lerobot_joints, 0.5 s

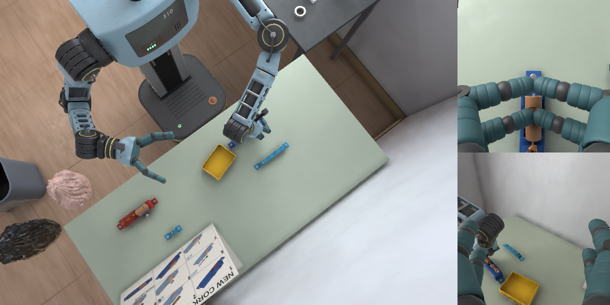R joints -17 23 32 144 -92 60 -125, 425 -222 330, 74 67 -8, 67 -74 4, 112, tips 19 -66 131, 19 66 131, -19 66 131, -19 -66 131. L joints 82 8 -110 74 -105 99 67, 482 122 51, 1 55 -83, 100 -2 0, 0, tips 19 6 109, 19 -7 109, -19 -7 108, -19 6 108. Torso joints 690. Base. Camera 625 -145 1221, -11 8 -99, 62 78 0
{"right_j1.pos": -16.5, "right_j2.pos": 23.2, "right_j3.pos": 32.5, "right_j4.pos": 143.8, "right_j5.pos": -92.0, "right_j6.pos": 60.3, "right_j7.pos": -124.5, "right_grip.pos": 100, "right_thumb_x.pos": 18.6, "right_thumb_y.pos": -65.9, "right_thumb_z.pos": 131.2, "right_index_x.pos": 18.6, "right_index_y.pos": 65.7, "right_index_z.pos": 131.2, "right_middle_x.pos": -18.6, "right_middle_y.pos": 65.7, "right_middle_z.pos": 131.2, "right_ring_x.pos": -18.6, "right_ring_y.pos": -65.7, "right_ring_z.pos": 131.2, "left_j1.pos": 82.1, "left_j2.pos": 8.4, "left_j3.pos": -109.7, "left_j4.pos": 73.7, "left_j5.pos": -105.2, "left_j6.pos": 98.6, "left_j7.pos": 67.4, "left_grip.pos": 0, "left_thumb_x.pos": 18.6, "left_thumb_y.pos": 6.5, "left_thumb_z.pos": 108.6, "left_index_x.pos": 18.6, "left_index_y.pos": -6.7, "left_index_z.pos": 108.8, "left_middle_x.pos": -18.6, "left_middle_y.pos": -6.6, "left_middle_z.pos": 108.2, "left_ring_x.pos": -18.6, "left_ring_y.pos": 6.5, "left_ring_z.pos": 108.2, "t1.pos": 690.2, "forward.pos": 0.0, "left.pos": 0.0, "turn_left.pos": 0.0}

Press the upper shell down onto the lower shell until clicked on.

{"right_j1.pos": -16.7, "right_j2.pos": 23.0, "right_j3.pos": 32.5, "right_j4.pos": 143.9, "right_j5.pos": -91.9, "right_j6.pos": 60.3, "right_j7.pos": -124.8, "right_grip.pos": 100, "right_thumb_x.pos": 18.6, "right_thumb_y.pos": -65.8, "right_thumb_z.pos": 131.2, "right_index_x.pos": 18.6, "right_index_y.pos": 65.7, "right_index_z.pos": 131.2, "right_middle_x.pos": -18.6, "right_middle_y.pos": 65.7, "right_middle_z.pos": 131.2, "right_ring_x.pos": -18.6, "right_ring_y.pos": -65.7, "right_ring_z.pos": 131.2, "left_j1.pos": 82.4, "left_j2.pos": 8.2, "left_j3.pos": -109.6, "left_j4.pos": 73.7, "left_j5.pos": -105.0, "left_j6.pos": 99.2, "left_j7.pos": 67.4, "left_grip.pos": 0, "left_thumb_x.pos": 18.6, "left_thumb_y.pos": 5.3, "left_thumb_z.pos": 107.7, "left_index_x.pos": 18.6, "left_index_y.pos": -5.4, "left_index_z.pos": 107.9, "left_middle_x.pos": -18.6, "left_middle_y.pos": -4.9, "left_middle_z.pos": 107.7, "left_ring_x.pos": -18.6, "left_ring_y.pos": 4.7, "left_ring_z.pos": 107.6, "t1.pos": 690.5, "forward.pos": 0.1, "left.pos": 0.0, "turn_left.pos": 0.0}
